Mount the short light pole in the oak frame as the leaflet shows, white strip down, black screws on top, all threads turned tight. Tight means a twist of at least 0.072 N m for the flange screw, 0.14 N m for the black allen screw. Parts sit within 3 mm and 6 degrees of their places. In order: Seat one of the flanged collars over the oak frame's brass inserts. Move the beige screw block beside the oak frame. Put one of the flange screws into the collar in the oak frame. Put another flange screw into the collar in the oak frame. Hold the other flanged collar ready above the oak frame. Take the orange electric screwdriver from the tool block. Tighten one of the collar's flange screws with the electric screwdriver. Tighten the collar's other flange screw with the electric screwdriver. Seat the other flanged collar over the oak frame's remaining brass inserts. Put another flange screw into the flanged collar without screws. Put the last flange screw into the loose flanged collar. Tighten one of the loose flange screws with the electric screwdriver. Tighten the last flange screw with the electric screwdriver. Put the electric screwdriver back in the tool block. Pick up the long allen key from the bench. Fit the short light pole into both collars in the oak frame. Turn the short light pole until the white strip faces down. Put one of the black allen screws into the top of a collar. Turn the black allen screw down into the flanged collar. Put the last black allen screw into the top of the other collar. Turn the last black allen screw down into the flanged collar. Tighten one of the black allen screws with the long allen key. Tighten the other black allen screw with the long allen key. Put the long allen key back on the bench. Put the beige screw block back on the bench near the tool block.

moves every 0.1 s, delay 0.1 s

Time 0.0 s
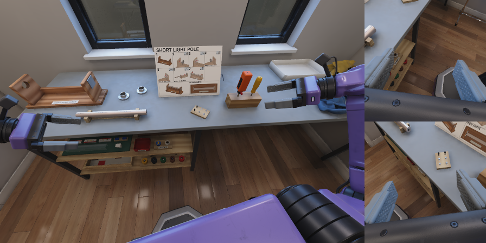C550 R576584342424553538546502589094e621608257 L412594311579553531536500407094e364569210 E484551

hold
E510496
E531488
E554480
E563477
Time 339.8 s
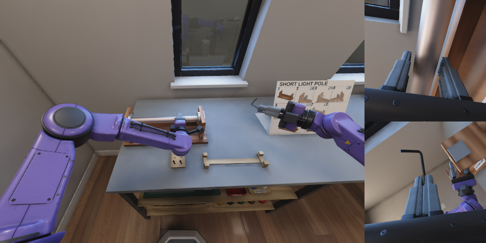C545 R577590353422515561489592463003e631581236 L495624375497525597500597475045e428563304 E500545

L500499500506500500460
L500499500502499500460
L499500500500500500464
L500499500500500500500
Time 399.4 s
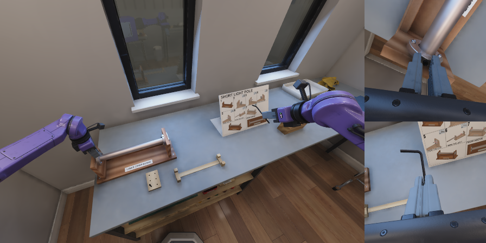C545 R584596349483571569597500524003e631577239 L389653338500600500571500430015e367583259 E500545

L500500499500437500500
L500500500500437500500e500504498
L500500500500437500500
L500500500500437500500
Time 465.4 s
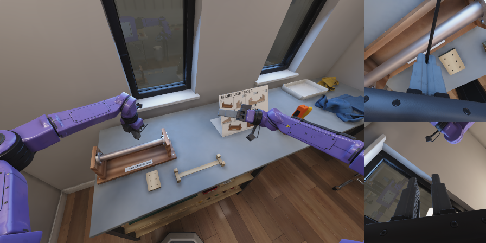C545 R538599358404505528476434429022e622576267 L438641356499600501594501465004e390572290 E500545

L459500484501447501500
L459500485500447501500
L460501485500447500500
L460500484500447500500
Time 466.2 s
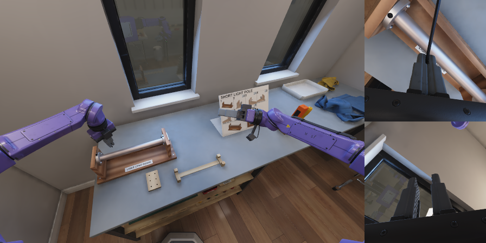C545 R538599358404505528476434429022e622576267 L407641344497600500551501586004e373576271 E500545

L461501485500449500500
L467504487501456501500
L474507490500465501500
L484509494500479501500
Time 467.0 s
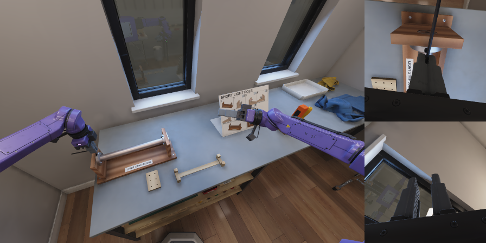C545 R538599358404505528476434429022e622576267 L390644338497600499476501597004e367578259 E500545

hold
hold
hold
L500499500
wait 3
L499501500
L498502500
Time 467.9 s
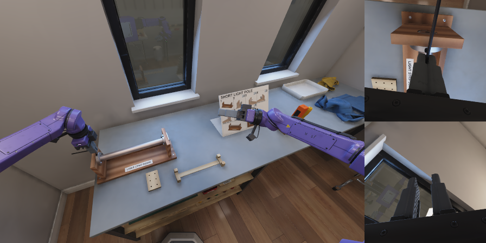C545 R538599358404505528476434429022e622576267 L390644338497600499477501597004e367578259 E500545

L497504500
L497504500
L498504500501500501500
L499503500
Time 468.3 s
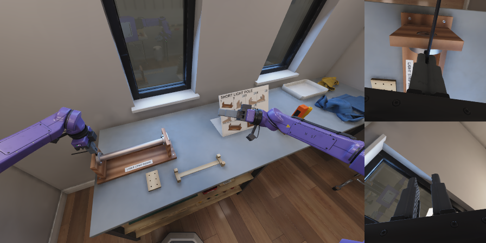C545 R538599358404505528476434429022e622576267 L389645338497600498477501597004e367578259 E500545

hold
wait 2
L500500500
L500501500
L500502500500504500500
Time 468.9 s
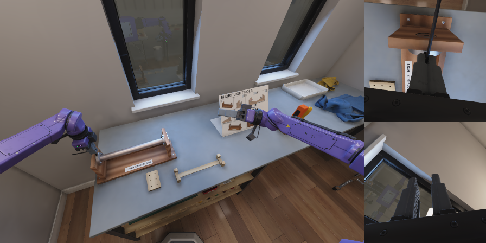C545 R538599358404505528476434429022e622576267 L389646338497600499477500597004e367579259 E500545

L500503500499512500500
L500503500499519500500
L500503500499522500500
L499503500499523499500
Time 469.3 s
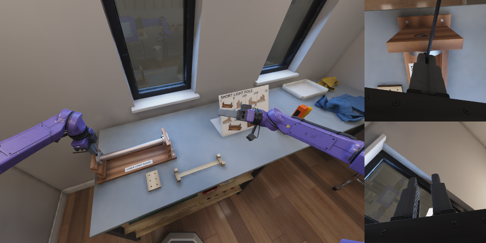C545 R538599358404505528476434429022e622576267 L389647338496600499493501600004e367579259 E500545

L499503500499523499500
L499502500499523499500
L500503500499522500500
L500503500499522500500
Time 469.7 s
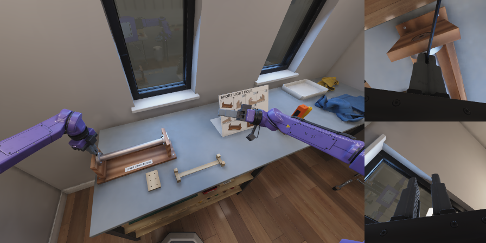C545 R538599358404505528476434429022e622576267 L389647338497600499522502597004e367578260 E500545

L500503499500523500500
L500503499500523500500
L500502500499523500500
L500503500498522500500
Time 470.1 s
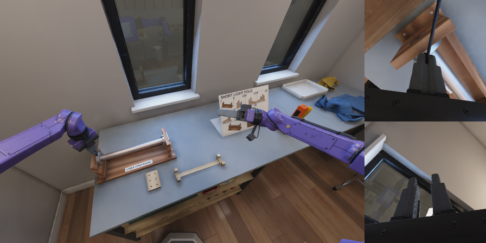C545 R538599358404505528476434429022e622576267 L389647338496600500550502587004e367578259 E500545

L499503500499523499500
L499503500499523499500
L499503500499523499500
L500503500499522500500
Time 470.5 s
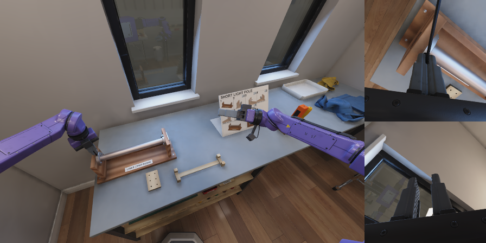C545 R538599358404505528476434429022e622576268 L389647339497600499573503568004e367578260 E500545

L500503500499522500500
L500503500499523500500
L499503500499523500500
L499503500499523499500
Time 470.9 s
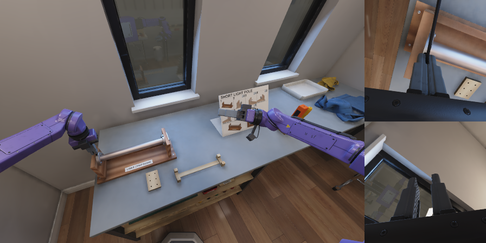C545 R538599358404505528476434429022e622576267 L389647338496600499590504544004e367577260 E500545

L499502500500522499500
L499502500500518499500
L499502500500510500500
hold
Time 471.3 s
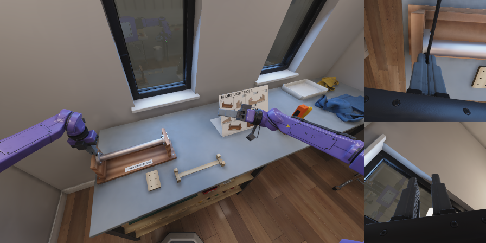C545 R538599358404505528476434429022e622576267 L389647338497600500598503520004e367577259 E500545

hold
L499503501500501500500
L499503500500506500500
L499503500500511500500
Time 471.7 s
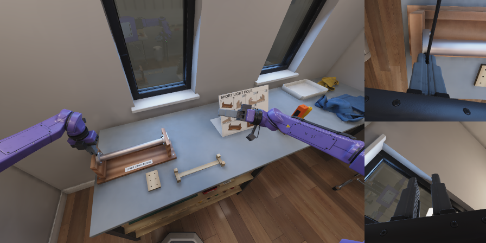C545 R538599358404505528476434429022e622576267 L389647338497600499598503517004e367577260 E500545

L499503501499515500500
L499503501499516500500
L499503501499516500500
L499503500500516500500
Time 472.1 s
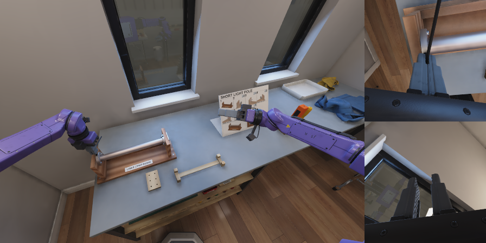C545 R538599358404505528476434429022e622576268 L389647338497600499600503498004e367576260 E500545

L499503500500516500500
L499504500500516500500
L499504501499516500500
L500503501499516500500
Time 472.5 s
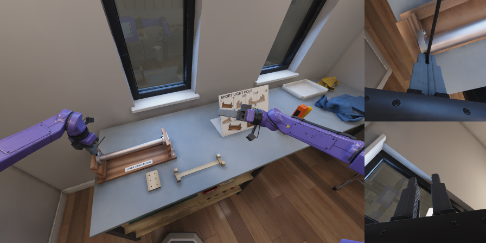C545 R538599358404505528476434429022e622576268 L389647338497600500597503478004e367576260 E500545

L499503501499516499500
L499504500500516499500
L499504500500516499500
L499503500500516500500
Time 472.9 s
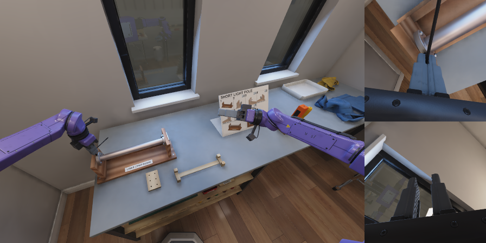C545 R538599358404505528476434429022e622576268 L389647338497600499591502458004e367576260 E500545

L499503501499516500500
L500503501499516500500
L500503501499516500500
L500504500500516500500
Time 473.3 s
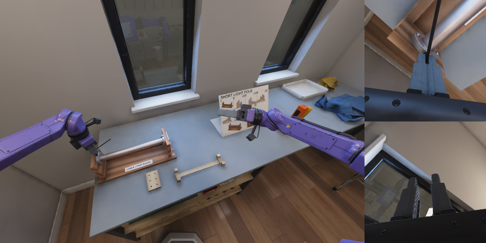C545 R538599358404505528476434429022e622576268 L389647339497600499580502440004e368576260 E500545

L500503500500516500500
L500502500500516500500
L499502501499516499500
L499502501499516499500
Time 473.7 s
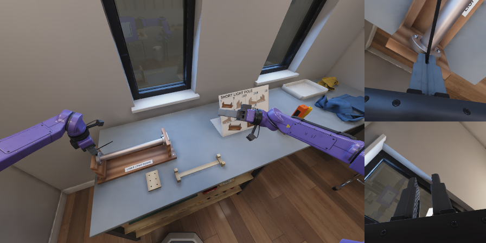C545 R538599358404505528476434429022e622576267 L389648338496600499566502425004e368575260 E500545

L500503501499516500500
L499503500500516500500
L500503500500517500500
L500503500500517500500
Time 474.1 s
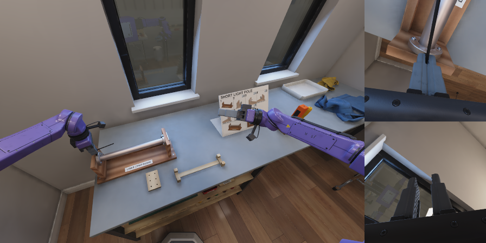C545 R538599358404505528476434429022e622576267 L388648339497600499549501413004e368575260 E500545

L500503501499517501500
L499503501499516500500
L499503501499512500500
L499503500500509500500
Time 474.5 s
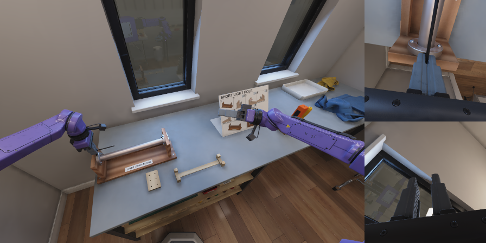C545 R538599358404505528476434429022e622576268 L389648339497600499531500405004e368575260 E500545

L500503500500507501500
L500504500500506501500
L500504501499506501500
L499503501499506500500
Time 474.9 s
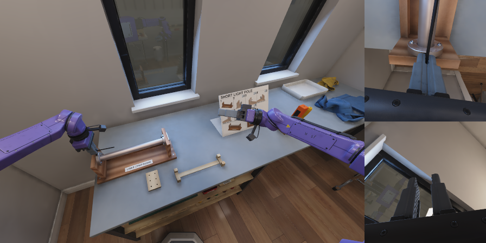C545 R538599358404505528476434429022e622576268 L389648339497600500523500403004e368575260 E500545

L499503500500507500500
L500501501500499500500
hold
hold
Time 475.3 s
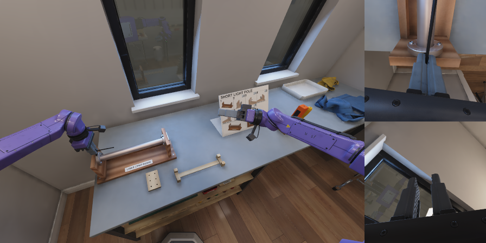C545 R538599358404505528476434429022e622576267 L389648338498600499521499402004e368575260 E500545

hold
hold
L500501501500497501500
L500501501501493501500
L500500501501490501500
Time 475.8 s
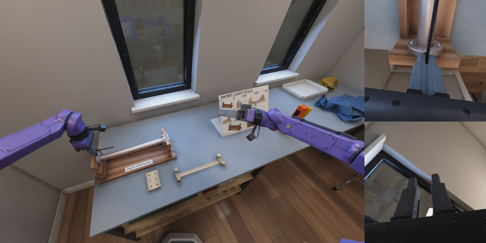C545 R538599358404505528476434429022e622576267 L389648338498600499524499403004e368575260 E500545

L500500501501490500500
L500500501500493500500
hold
hold
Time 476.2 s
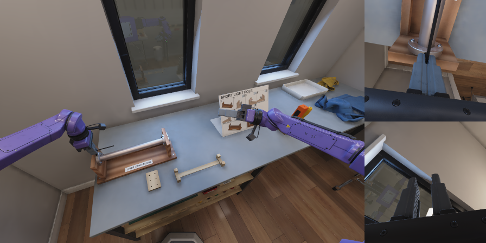C545 R538599358404505528476434429022e622576267 L389648338497600499535500406004e368575260 E500545

L501499501
L501497501
L501495501
L501494501
L501494501
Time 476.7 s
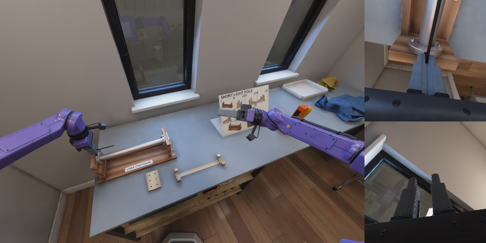C545 R538599358404505528475434429022e622576267 L389647338497600499535500406004e368574260 E500545

L500495500
hold
hold
hold
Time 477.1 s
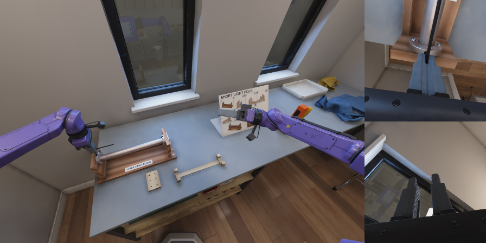C545 R538599358404505528476434429022e622576267 L389645339497600499535500406004e368574260 E500545

hold
L503493500
L508486500501499499500
L520476502502499496500
L533471503503499494500
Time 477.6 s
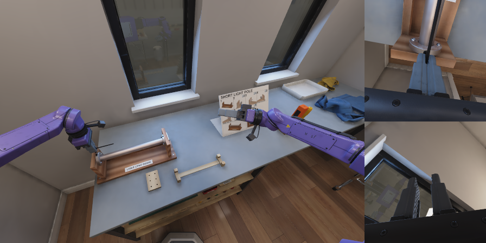C545 R538599358404505528476434429022e622576267 L390643339498600499535500406004e368574260 E500545

L547469505504499492500
L555470507504498491500
L559471507505498489500
R500499499500500500515 L560470507505498489500
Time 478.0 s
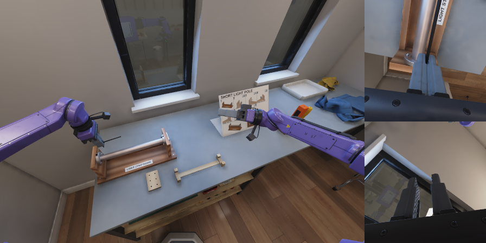C545 R538599358404505528476434429022e622576267 L405632340506600504537501407004e369571261 E500545

R497495495 L560470506505498489500
R493488490500500500507 L560470507505498489500
R488479482 L560470507505497489500
R484473476 L560470506506497489500e510496517
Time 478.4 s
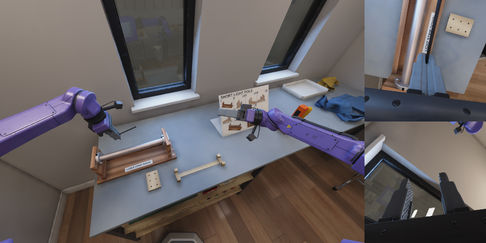C545 R537597356404505528475434429044e623575266 L428621343520598510540502408004e372568266 E500545

R486475478 L560470506506498489500
R489482483 L559470506506498489500
R494490492 L560469508505498489500
L560469508505498489500
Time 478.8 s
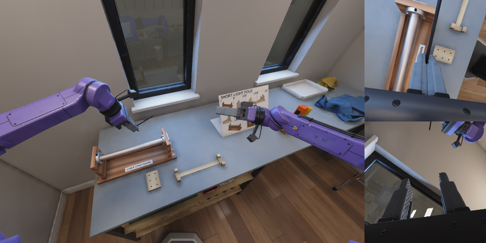C545 R532589349404506528475434429044e625573261 L450609345532593518543503410004e376565274 E500545

L560469508505498489500
L559470508506498488500
R500500499 L559470507506498488500
L558471507506498489500
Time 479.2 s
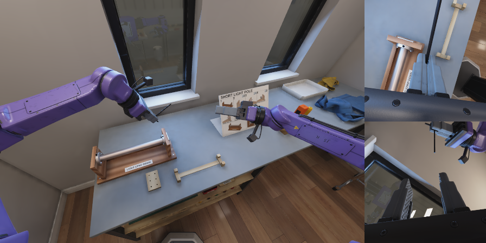C545 R531588348404505528476434429044e625573260 L473598347544587524546502411004e384561281 E500545

L554478508505498491500
L548488510504498492500
L538504511
L528515512502499497500
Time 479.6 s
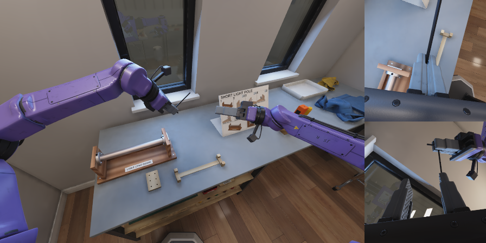C545 R531588348404505528476434429044e625573260 L493590350553579530548502412004e393559289 E500545

L518518510
L511514507
L505508504
hold
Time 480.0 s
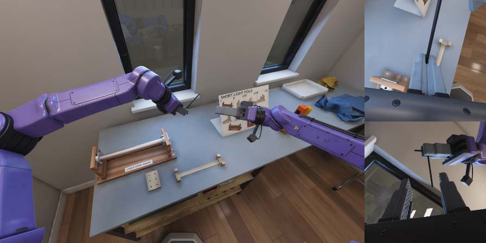C545 R531588348404505528476434429044e625573260 L502595353555577532549502413004e399561294 E500545

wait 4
L499500500
hold
hold
hold
R496500501500500500489
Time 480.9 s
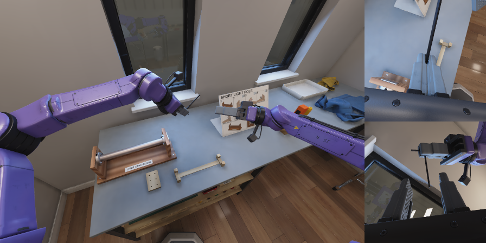C545 R531588348404505528476434429044e625573260 L502596354555577532549502413004e400561294 E500545

R491499503500500500479
R483498506
R476498509500500501495
R471498511
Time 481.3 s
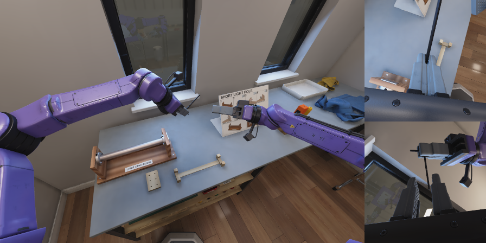C545 R527587350404505528476434429018e624572263 L502596354554577532549502413004e399561294 E500545

R470498512500500501500
R472496512500500501500
R475497511
R480496509
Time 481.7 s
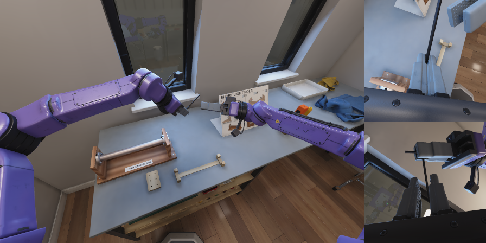C545 R516586354404504528477433429018e619571271 L502596354554577532549502413004e400561294 E500545

R485497507
R491497505
R495499503
R498499501
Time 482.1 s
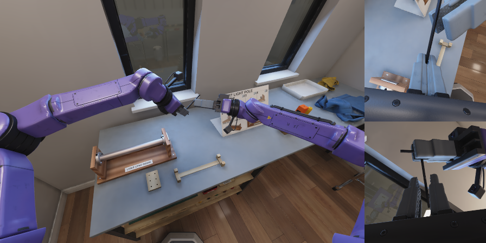C545 R511585357404504528477434429018e616571276 L502596354555577532549502413004e400561294 E500545

hold
hold
hold
R500500500500500501482
hold
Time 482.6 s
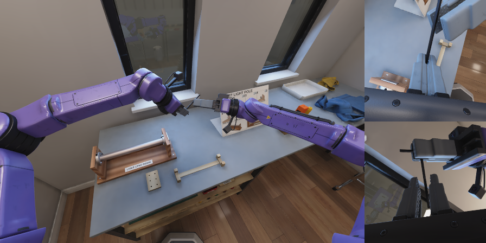C545 R511585357404504528477433429018e615570277 L502596354555577532549502413004e400561294 E500545

hold
L500499500500500499500
hold
hold
L500499500500500500511
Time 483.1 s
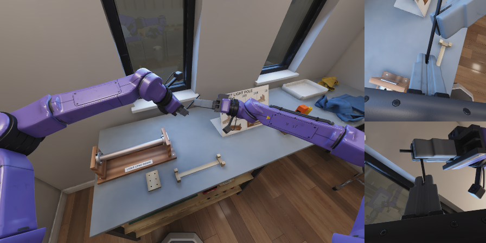C545 R511585357404503528477433429003e615571277 L502596354555577532549502413004e400561294 E500545

hold
L500500500
hold
L499500499
